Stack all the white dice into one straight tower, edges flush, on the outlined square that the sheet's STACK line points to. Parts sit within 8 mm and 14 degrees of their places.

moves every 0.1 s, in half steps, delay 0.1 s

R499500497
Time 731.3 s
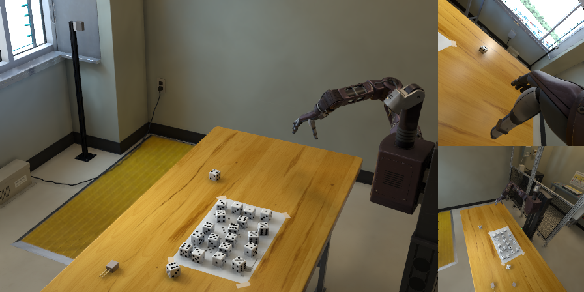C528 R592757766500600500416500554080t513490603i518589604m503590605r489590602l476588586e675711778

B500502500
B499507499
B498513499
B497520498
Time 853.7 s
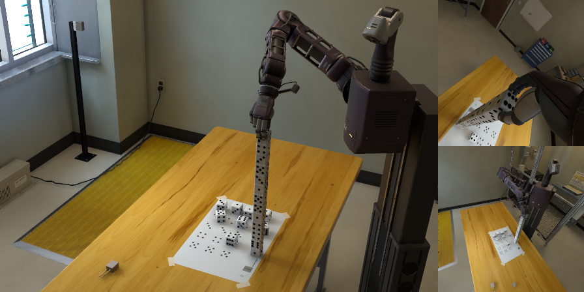C528 R537694639500600500460500408037t512513605i520563606m506563605r492536547l482535543e557632724

Rt500492500i500510500r500498505
Rt500496500r500499504l501498505
Rl500500503
Rr500500502l500500502
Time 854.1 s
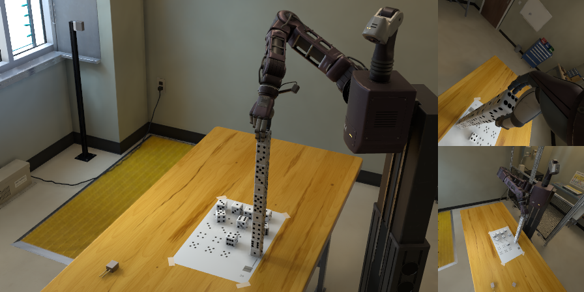C528 R537694639500600500460500408056t512505605i520574606m506574605r492534551l482533547e557632724

R501496498l500500501
R501474498r500500502l500500501
R494454503r500500502
R464456519502498501500l501500501
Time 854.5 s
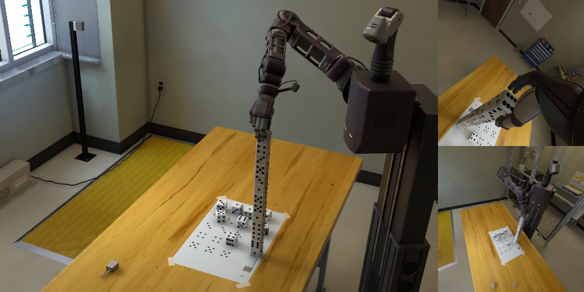C528 R536690639500600500460500408056t512505605i520574606m506574605r492534553l482533549e559631725

R434470536r500499502l501499501
R420500549e500534525
R424530554e496540523
R449562547500498500500e494546522
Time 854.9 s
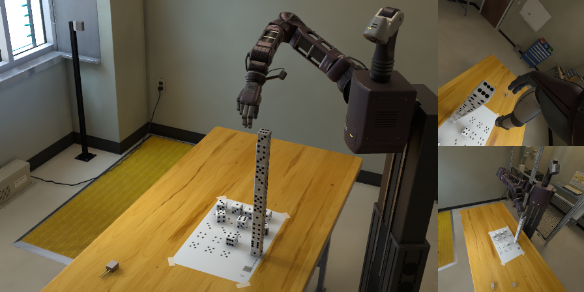C528 R522687648501600501461501408056t512505605i520574606m506574605r492533556l482533550e559638730

R476588539e495550520
R496600532e499550522
R508602527e502548522
R514604524e500548516
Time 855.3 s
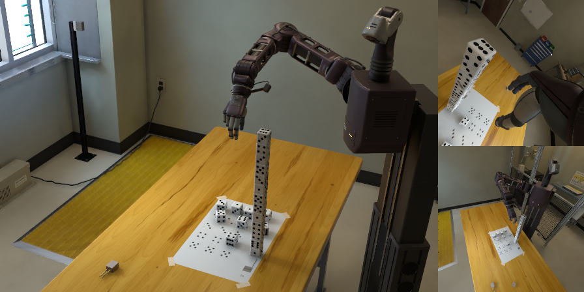C528 R517706657501600501462501407056t512505605i520574606m506574605r492533556l482533550e558648734

R514604524502498501500e499550513
R511602525e500546512
R511602525e501558510
R511604525499498502500e503566511
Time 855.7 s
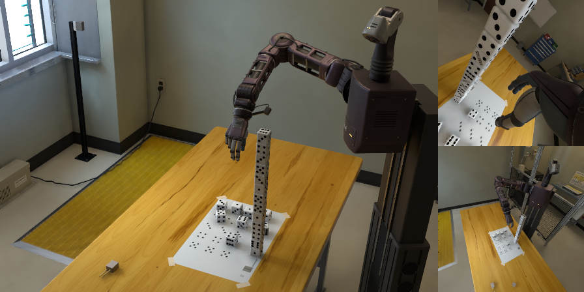C528 R520729663501600501463501407056t512505605i520574606m506574605r492533556l482533550e558660736

R511606525
R511604525
R513604526e506564501
R513604526e509566500
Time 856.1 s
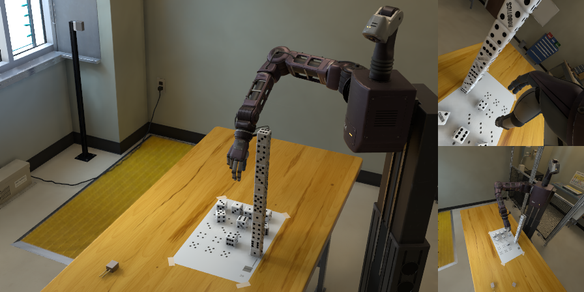C528 R522753669500600501464501407056t512505605i520574606m506574605r492533556l482533550e558674737

R510602526
R511602525500498500500
R511604525
R510604524
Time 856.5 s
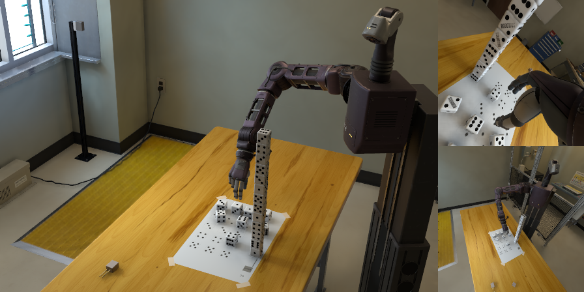C528 R524776675501600500465501406056t512505605i520574606m506574605r492533556l482533550e560689735

R510600524501498503500
R510584519
R507564513
R503534504
